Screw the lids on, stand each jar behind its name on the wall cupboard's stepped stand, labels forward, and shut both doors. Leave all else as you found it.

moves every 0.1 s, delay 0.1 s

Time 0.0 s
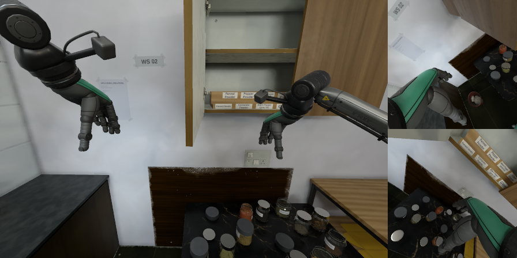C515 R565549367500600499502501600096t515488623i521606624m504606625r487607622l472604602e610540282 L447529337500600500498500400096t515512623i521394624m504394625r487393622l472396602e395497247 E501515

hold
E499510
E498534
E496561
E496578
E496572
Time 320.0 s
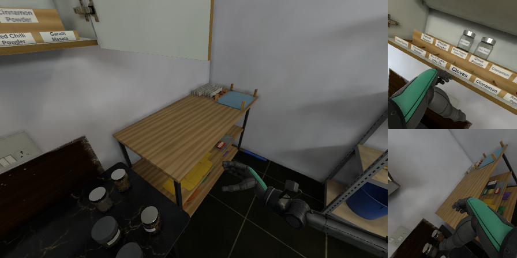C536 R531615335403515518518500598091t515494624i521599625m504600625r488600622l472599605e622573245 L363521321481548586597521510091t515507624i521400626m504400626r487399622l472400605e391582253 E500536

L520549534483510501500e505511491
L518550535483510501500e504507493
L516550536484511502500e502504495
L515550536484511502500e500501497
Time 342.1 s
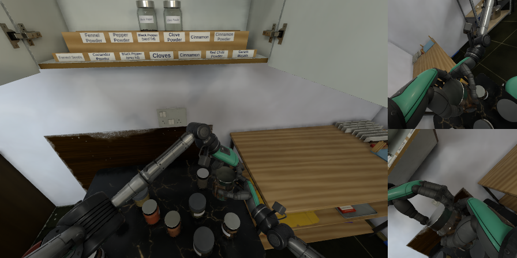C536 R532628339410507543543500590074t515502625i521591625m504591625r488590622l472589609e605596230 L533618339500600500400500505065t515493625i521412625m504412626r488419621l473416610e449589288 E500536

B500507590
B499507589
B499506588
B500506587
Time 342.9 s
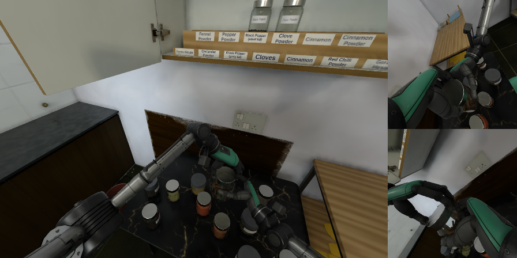C536 R532628339410507543543500590074t515502625i521591625m504591625r488590622l472589609e605596230 L533617339500600500400500505065t515493625i521412625m504412626r488419621l473416610e449589288 E500535

B500505574
B500505570
B499505566
B500505562
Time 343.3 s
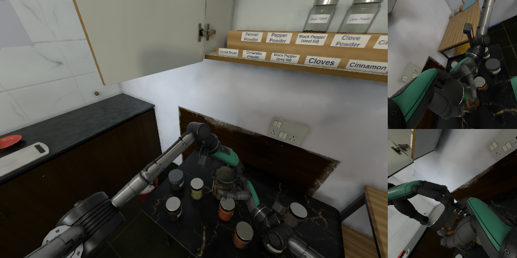C536 R532628339410507543543500590074t515502625i521591625m504591625r488590622l472589609e605596230 L533617339500600500400500505065t515493625i521412625m504412626r488419621l473416610e449589288 E500536

B500504558
B500504553
B500503547
B500503541
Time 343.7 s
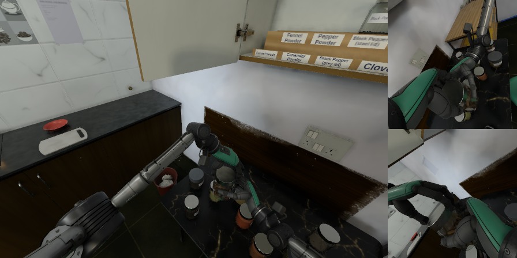C536 R532628339410507543543500590074t515502625i521591625m504591625r488590622l472589609e605596230 L533617339500600500400500505065t515493625i521412625m504412626r488419621l473416610e449589288 E500536

B500502536
B500502531
B500502525
B500502518
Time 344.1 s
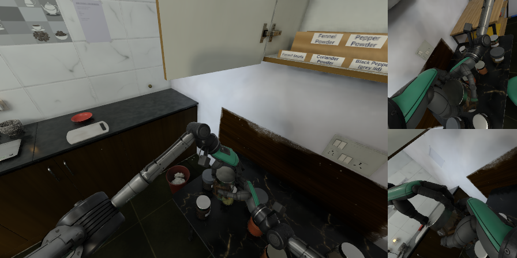C536 R532628339410507543543500590074t515502625i521591625m504591625r488590622l472589609e605596230 L533617339500600500400500505065t515493625i521412625m504412626r488419621l473416610e449589288 E500536

B500501512
B500500506
hold
Lt501455489m502518497r500502500
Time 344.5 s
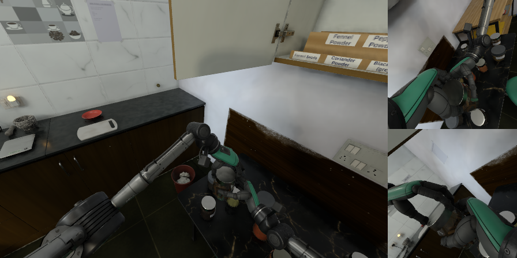C536 R532628339410507543543500590074t515502625i521591625m504591625r488590622l472589609e605596230 L533617339500600500400500505065t515493625i521412625m504412626r488419621l473416610e449589288 E500536

hold
hold
R499500500 L499500500500500500500t500460492i499527497m501516497
L500499500t500481498i499512499m501507499r500501500
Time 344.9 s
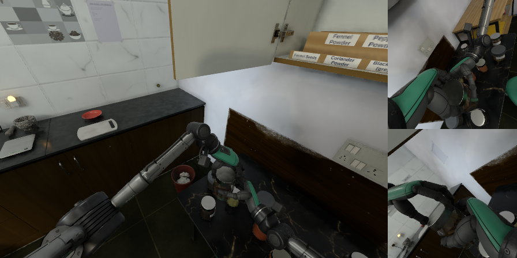C536 R532628339410507543543500590074t515502625i521591625m504591625r488590622l472589609e605596230 L533617339500600500400500505065t515493625i521412625m504412626r487419622l473416610e449589288 E500536

Lt501500500i500499500m500499500r500499500
L500498499t500501500l500499500
Lt500501500i500498500m500498500r500498500l500498500
Lt500501500i500498500m500498500r500497500l500497500
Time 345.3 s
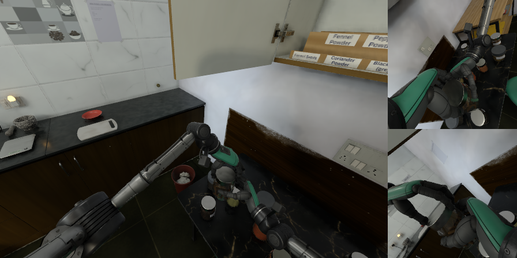C536 R532628339410507543543500590074t515502625i521591625m504591625r488590622l472589609e605596230 L533617339500600500400500505069t516496624i521411625m504411626r487418622l473416610e449589288 E500536

Lt500503500i500496500m500496500r500496500l500496500
Lt500509499i500491500m500492500r500488500l500491498
Lt500511500i500488500m500489500r500485500l500489496
Lt500507500i500493500m500493500l500491496
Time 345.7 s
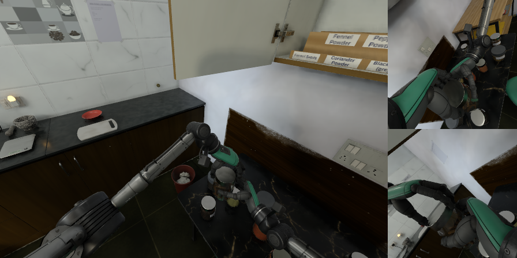C536 R532628339410507543543500590074t514502625i521591625m504591625r488590622l472589609e605596230 L533617339500600500400500505079t515500624i521405626m504406626r487412622l472409609e449589288 E500536

Rt503545492 Li500499500m500498499
Lt500499500i500504500m500502499
Li500503500
L500499500
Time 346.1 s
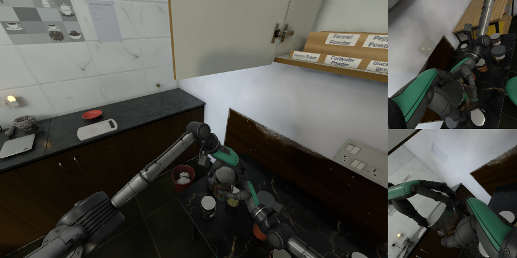C536 R532628339410507543543500590074t514502625i521591625m504591625r488590622l472589609e605596230 L533617339500600500400500505091t515506624i521400626m504400625r487401622l473402606e449589288 E500536

hold
L500495500
L500489499
R501498499 L499479499501497499500
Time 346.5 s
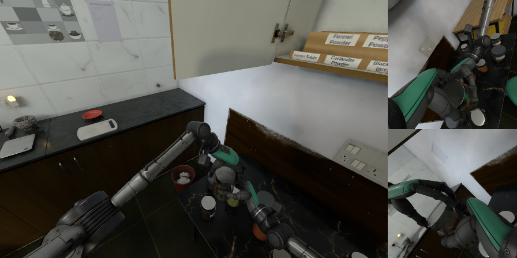C536 R532628339410507543543500590074t514502624i521591625m504591625r488590622l472589609e605596230 L533616339500600500400500505090t515506624i521401625m504401625r487401622l473402606e449588288 E500536

L496471499501493497500e486494505
R505493500501502499500 L493465499502487494500e473492506
R511486501502504499500t504545493i499472498r500492500 L490463498503482491500e467495501
R520476501503507498500 L487468497503476488500e467506490
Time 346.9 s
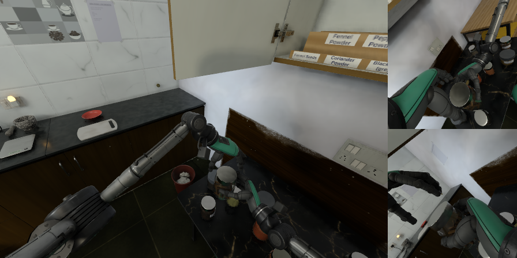C536 R534626339411507544544499590074t514502624i521591625m504591625r488590622l472589609e605596229 L531604339506600503401506492090t515506624i521401625m504401625r487401622l473402606e443586290 E500536

R529466501504509498500 L485475496503472485500e471517479
R538458500505512497500 L483483496503471483500e474525469
R544452500507514497500 L482491495503471482500
R548450498507515498500 L480499495503472480500
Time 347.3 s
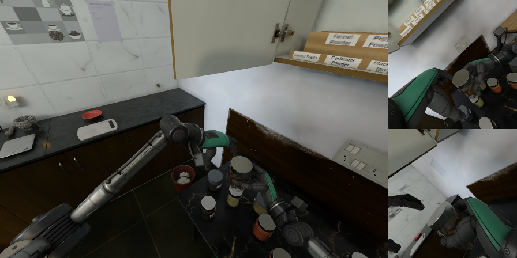C536 R547612340418508557556492582074t515502625i520591625m503591625r487590622l472589609e602596218 L525594338525596513415528456090t515506624i521401625m504401625r487401622l473402606e431592283 E500536

R549450497507515498500 L479506495503474478500
R550451496507515499500 L477513495502476476500
R550451495507515499500 L476518494501478474500
R550451494507515500500 L473522494499481472500
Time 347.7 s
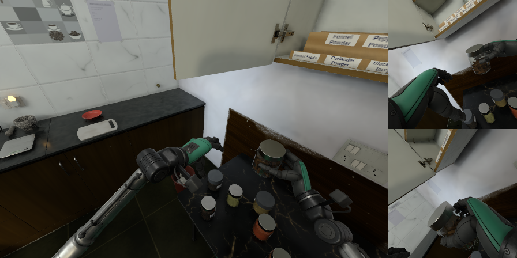C536 R569592340432504573572483567074t515502625i520591625m503591625r487590622l472589609e590599206 L517596336547583529449552431090t515506624i521401625m504401625r487401622l473402606e424604261 E500536

R550451492507515500500 L471525494498484471500
R549452491507514500500 L467527496495487470500
R549453491507514500500 L464527497492490469500
R548452490507515501500 L461525500489493470500
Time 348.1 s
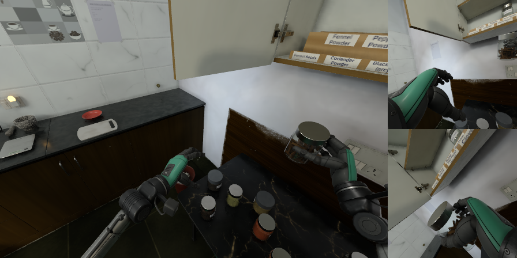C536 R587574337446498584582477552074t515502625i520591625m503591625r487590622l472589609e576605206 L508603335568563537485562423090t515506624i521401625m504401625r487401622l473402606e421608233 E500536

R548452488506515501500 L460522502486496471500
R547452486506515501500t502545492m501487499e489511533 L459518503482499472500
R547451485506515501500e501507534 L459514505479501474500
R546450482506516501500e503506540 L462511506478502478500
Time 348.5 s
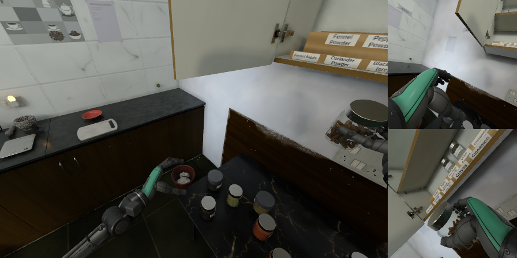C536 R611553331467490594592474529074t515502624i520591625m503591625r487590622l472589609e568610217 L490612335589534530516540410090t515506624i521401625m504401625r487401622l473402606e404599231 E500536

R546450480506516501500e503505547 L466508506479503482500
R544451478505516502500e506502550 L472505504481503486500
R543450476505517503500e512496552 L478503504485502489500
R541450473504517503500e518491551 L486502502490501493500
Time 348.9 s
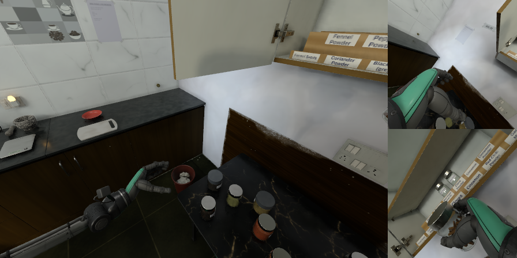C536 R630533323489483598597475506074t515502624i520591625m504591625r487590622l472589609e571612234 L477615336596518519518509402090t515506624i521401625m504401625r487401622l473402606e386580243 E500536

R540451470504518504500e524486549 L492501501494501497500
R539452466503519505500e526480551 L497500499497501499500
R538453464502519505500e530474549
R538453463502519506500t501545493e537468542
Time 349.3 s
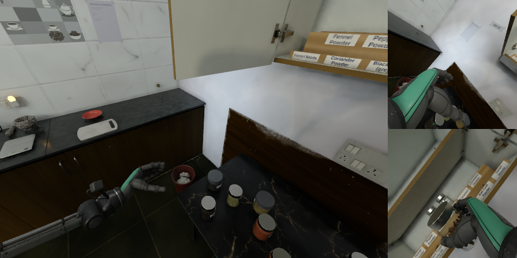C536 R648513310515479597596481481074t515502624i520591625m504591625r487590622l472589609e580607254 L474615337597515517517500402090t515506624i521401625m504401625r487401622l473402606e383574247 E500536

R538455463501520507500e543463531
R540457465501519507500e544459522
R542460470500518507500e543457514
R544466480500515506500e538460507
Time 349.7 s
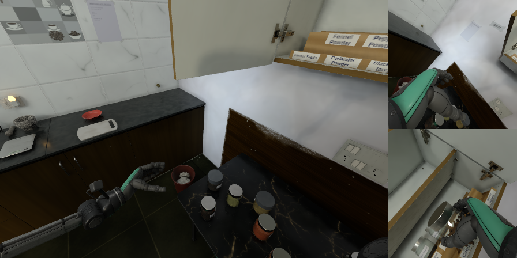C536 R666496295542481589589490456074t514502624i520591625m504591625r487590622l472589609e596592267 L474615337597515517517500401090t515506624i521401625m504401625r487401622l473402606e383574246 E500536

R545473491500512505500e531466503
R545482506499508503500e522473501
R544489518499505502500e516478500
R539493523e511483500
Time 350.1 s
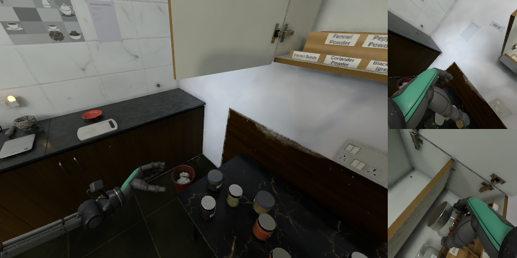C536 R685488293556485582582496443074t514502624i520591625m504591625r487590622l472589609e609578269 L474615337597515517517500401090t515506624i521401625m504401625r487401622l473402606e383574247 E500536

R534496524e509486500
R525497520
R517498514
R508497508
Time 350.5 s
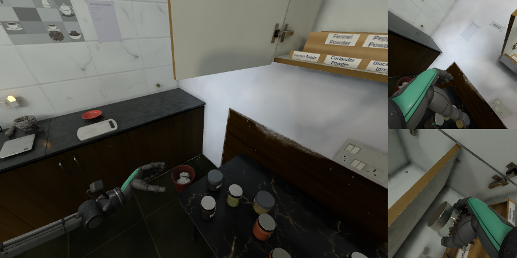C536 R698487301557485581582497442074t514502624i520591625m504591625r487590622l472589609e613572269 L474615337597515517517500401090t515506624i521401625m504401625r487401622l473402606e383574246 E500536

hold
hold
R499499500
hold
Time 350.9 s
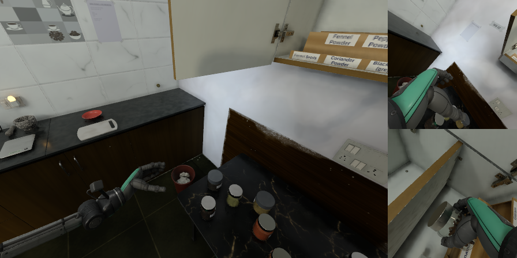C536 R700487302557485581582496442074t514502624i520591625m504591625r487590622l472589609e613571269 L474615337597515517517500401090t515506624i521401625m504401625r487401622l473402606e383574246 E500536

hold
R501499506
R503500512500501500500
R508501521
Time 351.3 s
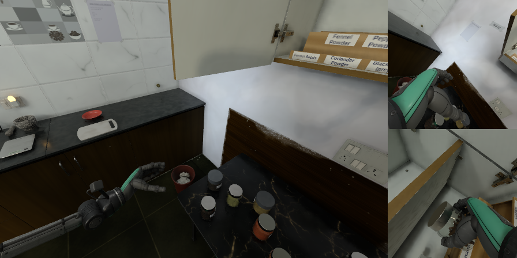C536 R700487304557485581581496442074t514502624i520591625m504591625r487590622l472589609e613570270 L474615337597515517517500401090t515506624i521401625m504401625r487401622l473402606e383574247 E500536

R513501529501501501500
R518501533
R521500533e505483504
R522500531e506480504
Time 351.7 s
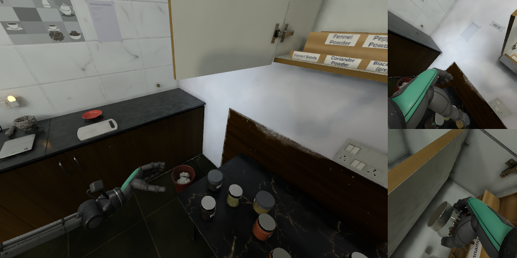C536 R706488315558485580581497441074t514502624i520591625m504591625r487590622l472589609e613566273 L474615337597515517517500401090t515506624i521401625m504401625r487401622l473402606e383574246 E500536

R522500529499500501500
R518502525496500502500
R514505520494500504500
R509509513492500506500
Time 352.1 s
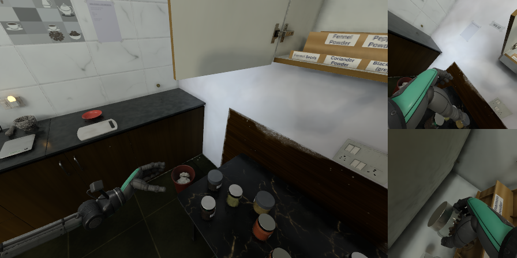C536 R715489327558490581581497441074t514502624i520591625m504591625r487590622l472589609e615558275 L474615337597515517517500401090t515506624i521401625m504401625r487401622l473402606e383574246 E500536

R506510508490501508500
R504509505491500507500
R502505503494500504500
R501502501497500502500
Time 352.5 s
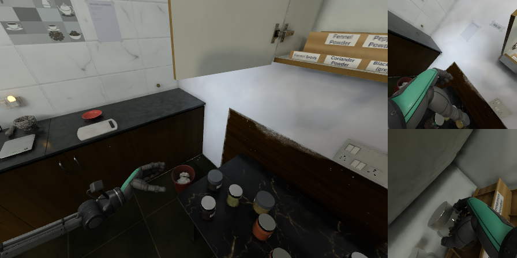C536 R718494331559505581581497441074t514502624i520591625m504591625r487590622l472589609e616552275 L474615337597515517517500401090t515506624i521401625m504401625r487401622l473402606e383574246 E500536

hold
R499499499t503545493i501472498m500487499
hold
hold
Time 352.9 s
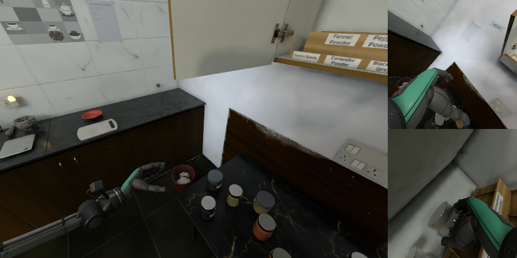C536 R718494331559507581581497441074t514502624i521591625m503591625r487590622l472589609e616551275 L474615337597515517517500401090t515506624i521401625m504401625r487401622l473402606e383574246 E500536

R499500499
R499502500
R499503500
R499503499
R499503499
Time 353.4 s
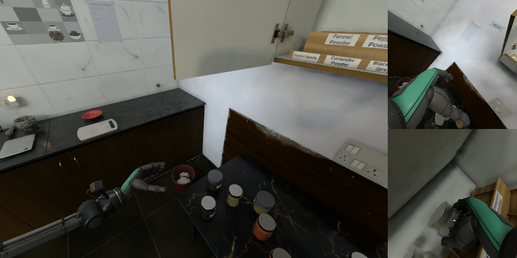C536 R718495331559507581581497441074t514502624i521591625m503591625r488590622l472589609e616552275 L474615337597515517517500401090t515506624i521401625m504401625r487401622l473402606e383574246 E500536

R499499500
hold
R500498500
hold
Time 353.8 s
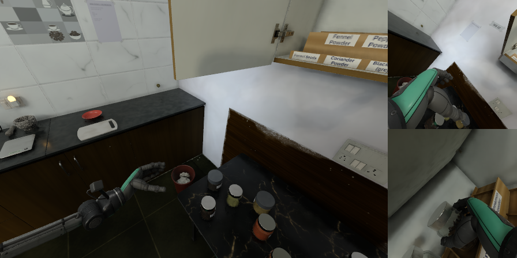C536 R718496331559507581581497441074t515502624i521591625m504591625r488590622l472589609e616552276 L474615337597515517517500401090t515506624i521401625m504401625r487401622l473402606e383574247 E500536

hold
hold
Rt502539495i499476499m500489499r500494500
R499499499t501517500i500490500m500495500r500497500
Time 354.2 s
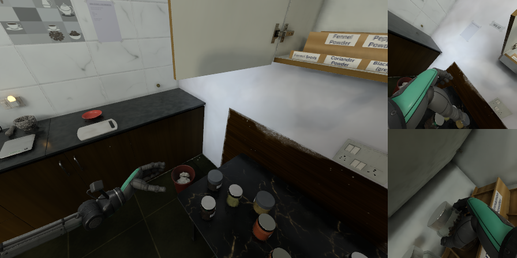C536 R718496331559507581581497441074t515502624i521591625m504591625r488590622l472589609e616552275 L474615337597515517517500401090t515506624i521401625m504401625r487401622l473402606e383574246 E500536

Rt500499500i501500500m500501500r500501500
R499499499t500499500i501501500m500501500l500501500
Rt500499500i500502500m500502500r500502500
R498499498t500499500i500502500m500502500r500503500l500502500
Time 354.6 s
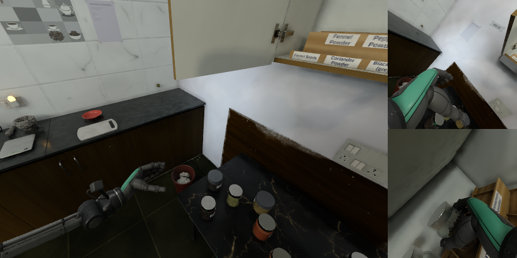C536 R718495331559507581581497441079t515499624i522593625m503593625r487591622l472590609e616552275 L474615337597515517517500401090t515506624i521401625m504401625r487401622l473402606e383574246 E500536

R496499496t500496500i500504500m500504500r500505500l501503499
R494499492t500493500i500507500m500507500r500508500l500510496
R489499485t500495500i500505500
R484499478
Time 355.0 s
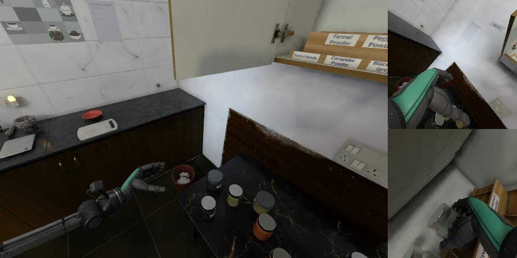C536 R716495328559507581581497441092t514493624i522600625m503599626r487599622l473596607e616554275 L474615337597515517517500401090t515506624i521401625m504401625r487401622l473402606e383574246 E500536

R476498472t501501500
R469498467
R462500464
R458502462
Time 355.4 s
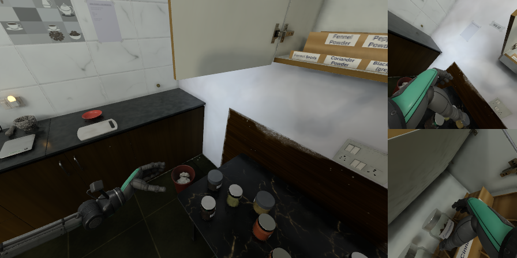C536 R705495316559507581581497441092t515494624i522601625m503601625r487601622l472600604e614563273 L474615337597515517517500401090t515506624i521401625m504401625r487401622l473402606e383574247 E500536

R455503462499499500500e490526495
R453506463e490524494
R455513466497500501500
R458523472494501501500
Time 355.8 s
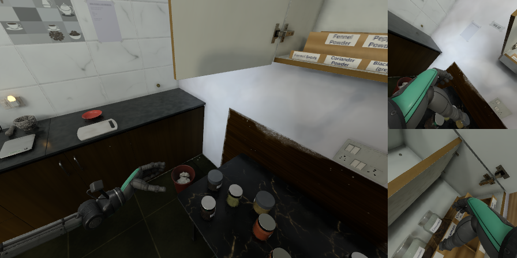C536 R686497301559507581581497442092t515494624i522601625m503601625r487601622l472600604e610574272 L474615337597515517517500401090t515506624i521401625m504401625r487401622l473402606e383574247 E500536

R464536481490501502500
R469546489487501502500e477536486
R477555496485500503500e474538480
R483561500484500503500e470539476
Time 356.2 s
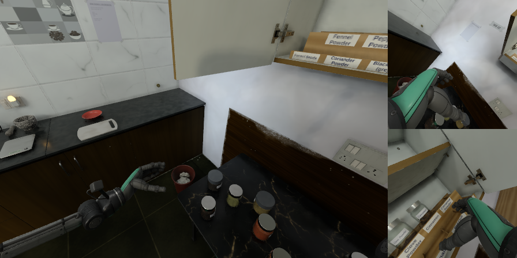C536 R673510293560518578580491441092t515494624i522601625m503601625r487601622l472600604e602586268 L474615337597515517517500401090t515506624i521401625m504401625r487401622l473402606e383574247 E500536

R489564504483499504500e467536473
R492565506482498504500e467532470
R495564506482497503500e469527468
R497565507483496503500e470524467
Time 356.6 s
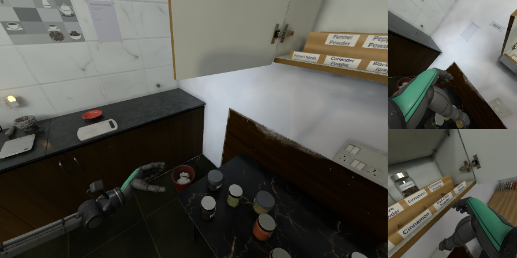C536 R667540294557541571582480446092t515494624i522601625m503601625r487601622l472600604e589602257 L474615337597515517517500401090t515506624i521401625m504401625r487401622l473402606e383574247 E500536

R500565507483494504500e477518461
R501565507483493504500e487512452
R502565506483493503500e496506444
R503566505484493504500e498502449
